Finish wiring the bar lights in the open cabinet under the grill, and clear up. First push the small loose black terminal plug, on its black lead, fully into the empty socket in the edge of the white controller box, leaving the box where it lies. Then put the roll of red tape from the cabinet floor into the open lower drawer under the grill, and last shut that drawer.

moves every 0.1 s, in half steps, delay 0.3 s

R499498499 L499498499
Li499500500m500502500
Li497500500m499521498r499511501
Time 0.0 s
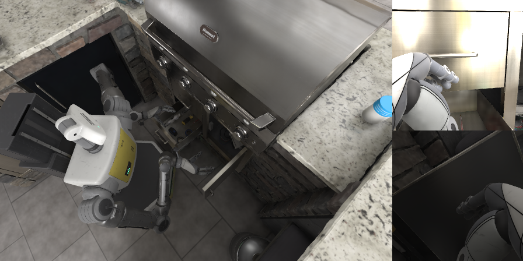C565 R504768325580538546552494415104t509490633i525612635m507613635r489613631e436789246 L442787407571568483442544431104t509510633i525388635m506387635r489387631e344727458

Li494500500m499547484r499545493
Li493500500m500558458r500563468
Lm501540454r501552444
Lm501516468r502523451
hold
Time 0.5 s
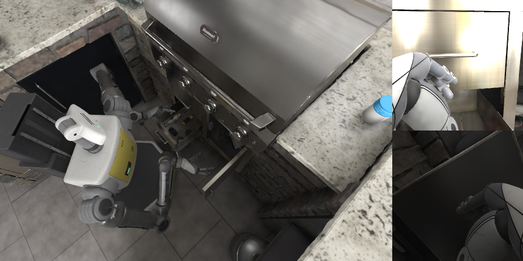C565 R504768325580539546552494415104t509490633i525612635m507613635r489613631e436789246 L442787407571568483442543431087t509510633i520388635m505425626r487419629e344727458

Lm500501493r500500492
Lt500498501i499501500
R499488501504500496500 L507496496504502499500t501494501i500504501
R496470504510498493500 L520494490511504498500t502491501i500507501
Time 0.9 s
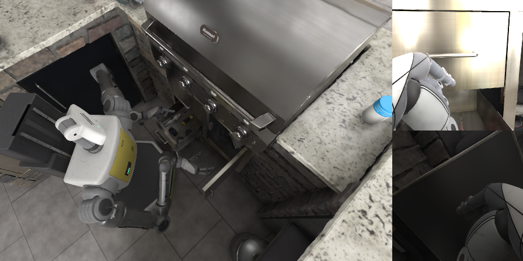C565 R504768325580539546552494415104t509490633i525612635m507613635r489613631e436789246 L442787407571568483442543431073t509510633i517389635m506453585r489457573e344727458

R494450508516496491500 L533492483519504497500t502490500i500507499
R492434510522494485500 L546488477524506497500i500504499
R495424513528492486500 L555482471530508497500i500503498e533568492
R498416515532492487500 L558480469534510496500t501498499i500504499
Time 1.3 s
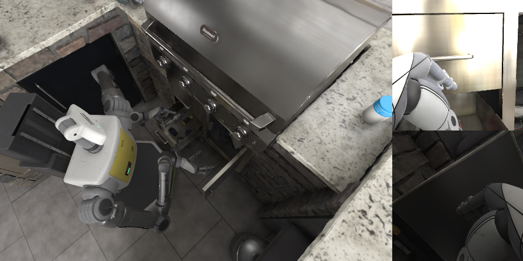C565 R504763325581534549553496415104t509490633i525612635m507613635r489613631e436789247 L445786406571569486441548435061t510504634i517399637m506453581r489457572e344729457

R504408513535494487500e524490529 L561480469534510496500t501495500i500507500
R511404506535498487500e531486534 L560480467534510496500t502491500i500509500
R525410488529504490500 L557478467536510497500t502490500i500505500
R534416466523510490500 L554476467536510497500t501496500i500504500
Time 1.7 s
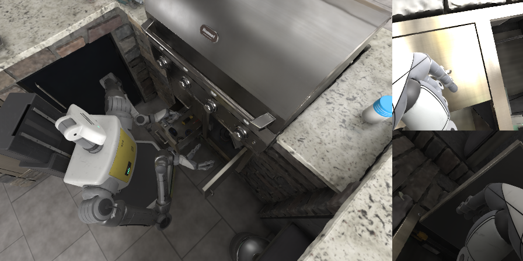C565 R503745329580514558557509419104t509490633i525612635m507613635r489613631e438788251 L458783400573569498439563452052t511497634i517404635m506453581r489457572e350745454

R539426445519518491500 L552472468536510497500t501496500i500503500e565546492
R540434434513522491500 L551470470534510499500t500496500i500506500m500500499r500500499e571538495
R536436429509526489500 L549468471534510496500t501484499i501517498m500500497r500500497e568534495
R530434426506528486500 L545468472534510496500t500500501i500499500m501500500r501500500e567530493
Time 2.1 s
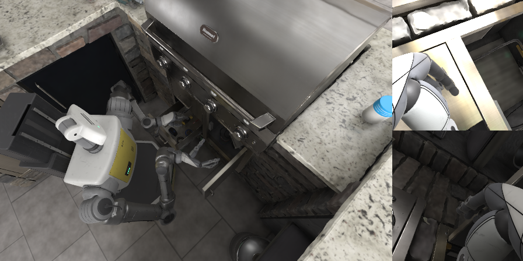C565 R510725325583497555555522419104t509490633i525612635m507613635r489613631e445784257 L471778394574566512438574475039t512488634i517412636m506453581r489457572e363760451

R523430427504528483500 L544468474536508495500t499503500m500500501r500500501e568524495
R517428427499528482500 L545468475536506495500
R512424430497526479500 L546468477534504493500
R506422432494526476500 L546470477534504493500
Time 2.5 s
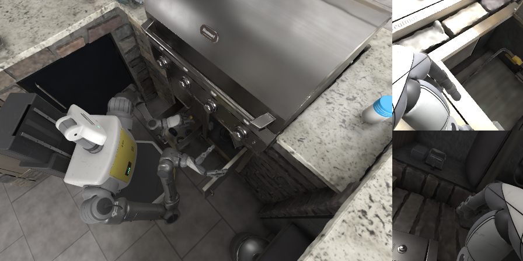C565 R518710308591486538541523412104t509490633i525612635m507613635r489613631e451779258 L482771388577559524439579500028t513481634i517419635m507453579r489457571e378768449

R503422432488526475500 L549472474534502493500
R500424435486524475500e529464452 L552474474534498493500e579520477
R497422438484522474500e527460443 L556480473536492495500e584524467
R494422440480520475500 L562486470534488496500e583528454
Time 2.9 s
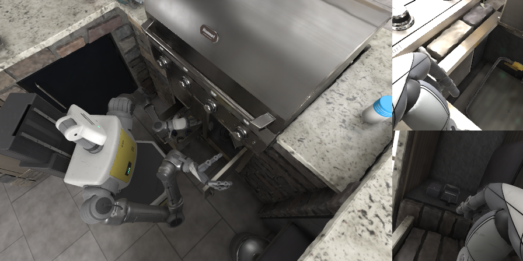C565 R521693293594472521526514404104t509490633i525612635m507613635r489613631e458773254 L493764384580547537443579523035t513485634i517413636m506453580r489457571e393774446

R491422443477518478500 L562496473531486501500e577528445
R490424444475518479500 L558510477529482506500e569526445
R490426450473518482500 L553520487527478508500e559522446
R488426454471518486500 L551524499522476509500
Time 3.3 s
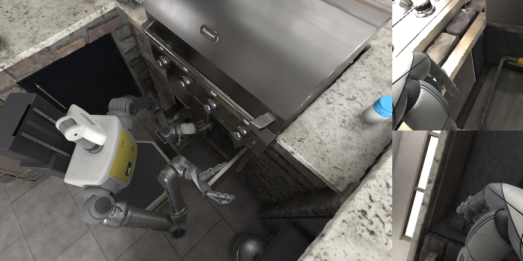C565 R521676279590458511511497401104t509490633i525612635m507613635r489613631e464764242 L506760379578533553443572539036t513485634i517413636m506453580r489457571e411779438

R488430460469518490500 L545524511521474511500
R490434463469518493500 L540522517519474512500
R493438466469518496500 L539518522516472512500
R493440469470518497500 L539514524513470515500
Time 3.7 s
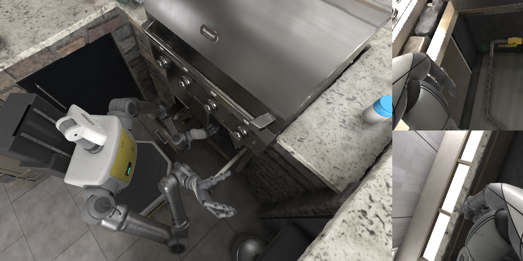C565 R519659268586449509496475403104t509490633i525612635m507613635r489613631e467754227 L518765378565525572431560541036t513485634i517413636m506453580r489457571e424784427

R494442473472520499500 L540508523509468516500
R495444477470522500500 L541502522506468516500e553498451
R495448477469522501500 L543500518503470519500
R495450477472522502500 L545498511499472523500
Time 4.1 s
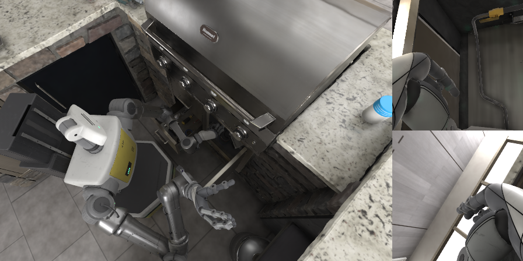C565 R518646261586449509482453413104t509490633i525612635m507613635r489613631e467742213 L526769384545521587417547531036t513485634i517413636m506453580r489457571e432786417

R495452480473522503500 L541506506496476525500
R497454481471522504500 L537518502493480528500
R497454481473524506500 L531530501490484531500
R498456483474524505500e476438459 L527540503491488532500
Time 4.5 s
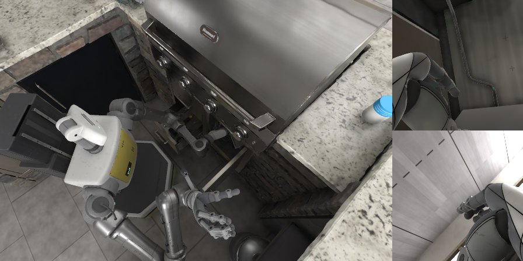C565 R517634255588452505468435430104t509490633i525612635m507613635r489613631e465729202 L535770387520524595406533512036t513485634i517413636m506453580r489457571e444785406

R498460486474522505500e475446463 L522548504490490534500
R496464487477522505500e479452474 L521550502487492533500
R496470487480520505500e480462478 L517552504487494533500
R498474491484516504500e484470482 L515552505487496533500
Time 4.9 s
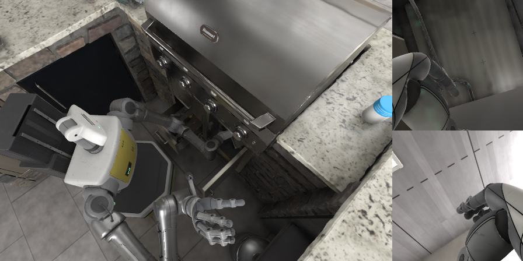C565 R518625251590456498460422452104t509490633i525612635m507613635r489613631e460716193 L541778388502532595400509499036t513485634i517413636m506453580r489457571e452783395

R499482493489512502500 L511554506484498533500
R499488496491508502500 L507554505482498530500
R499492499493504501500 L504552507482498530500
R496494501 L501552507480500532500
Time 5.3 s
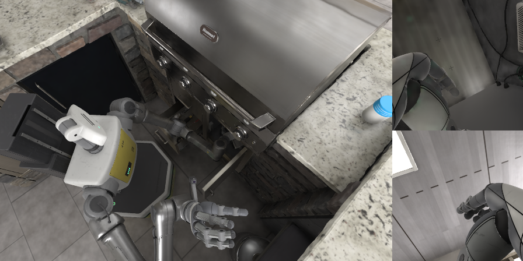C565 R517619248590458491457415469104t509490633i525612635m507613635r489613631e456706188 L545790389487539591402483494036t513485634i517413636m506453580r489457571e456781388

R497498503500500500500 L497550506477500529500
L496546504476498527500
L494544503476500527500
L492542500475500526500
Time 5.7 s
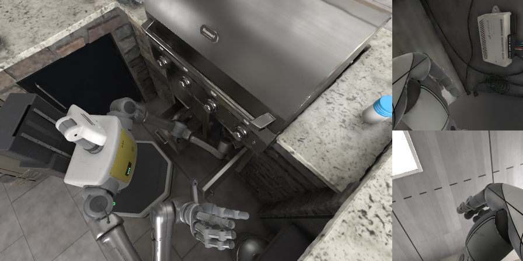C565 R517618247590458490457414474104t509490633i525612635m507613635r489613631e454704186 L545803390476547585409459497036t513485634i517413636m506453580r489457571e459780383

L494528500481500518500
L497510500490500507500
hold
hold
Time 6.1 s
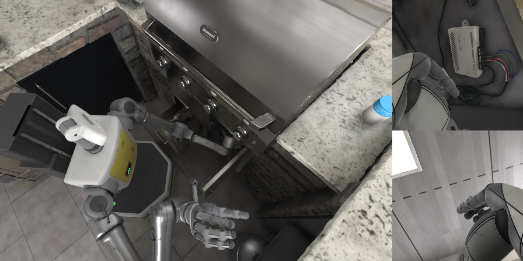C565 R518618247590458490457414474104t509490633i525612635m507613635r489613631e454704186 L543813390465555576419441505036t513485634i517413636m506453580r489457571e461778381

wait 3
R497496503 L500496503
R496494504
hold
hold
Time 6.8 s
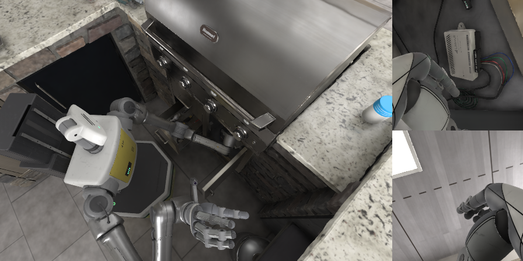C565 R518618247590458490457414473104t509490633i525612635m507613635r489613631e454704186 L543814390464556574420440506036t513485634i517413636m506453580r489457571e461778380

L499500501499500501500
L500506503494500505500
L501514501490498509500
L500522503485498513500
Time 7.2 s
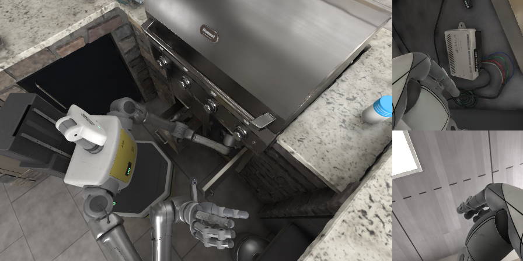C565 R517618248590458490457414474104t509490633i525612635m507613635r489613631e454704187 L543814390464556574420440506036t513485634i517413636m506453580r489457571e461778381

L500524506478498517500
L500522503474498519500
L499520499471498519500
L503512489468500516500
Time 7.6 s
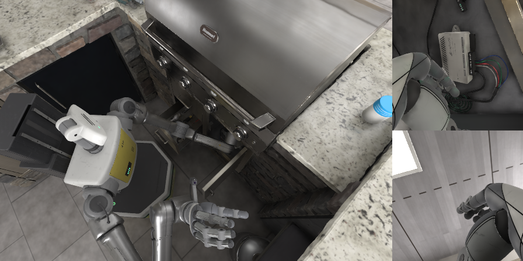C565 R517618248590458490457414473104t509490633i525612635m507613635r489613631e454704186 L543817390459559570424435510036t513485634i517413636m506453580r489457571e463776380

L507504480467502514500
L507498475466504510500
L506496471466506507500
L506496471466506504500
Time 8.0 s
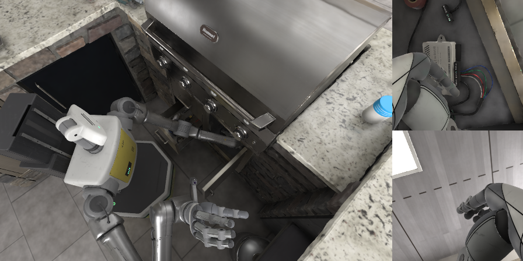C565 R517618248590458490457414474104t509490633i525612635m507613635r489613631e454704186 L543822389450566556434429524036t513485634i517413636m506453580r489457571e469771379

L501498472464506503500
L501498472463506501500
L503498470465506500500
L506498471465506494500
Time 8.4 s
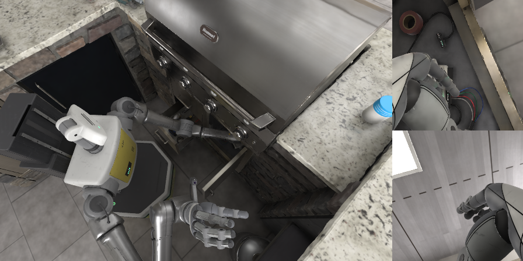C565 R517618248590458490457414473104t509490633i525612635m507613635r489613631e454704186 L544822382447575540440434545036t513485634i517413636m506453580r489457571e472767378

L507500469465506491500
L510502469467504487500
L514504468468504483500
L518508470470502479500
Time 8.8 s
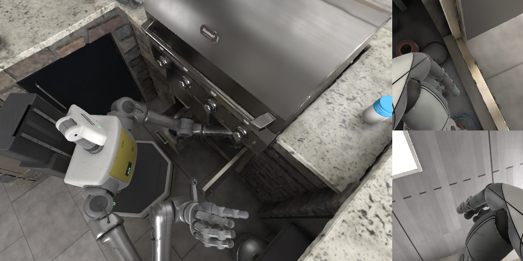C565 R517618248590458490457414473104t509490633i525612635m507613635r489613631e454704186 L545823375450584521443449564036t513485634i517413636m506453580r489457571e473767379

L524512473473498476500
L528518477479496474500
L533522480483494470500
L537526485492492467500
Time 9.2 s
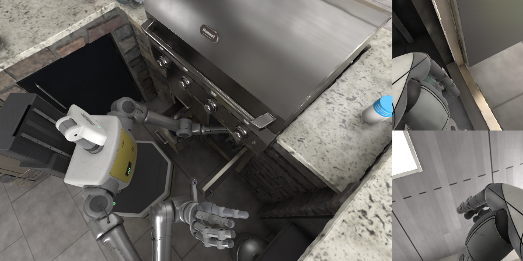C565 R517618248590458490457414474104t509490633i525612635m507613635r489613631e454704186 L549824367461592502440473576036t513485634i517413636m506453580r489457571e471769379

L542532486500490465500
L543534485510494466500
L539534486517498471500
L532528484518502478500
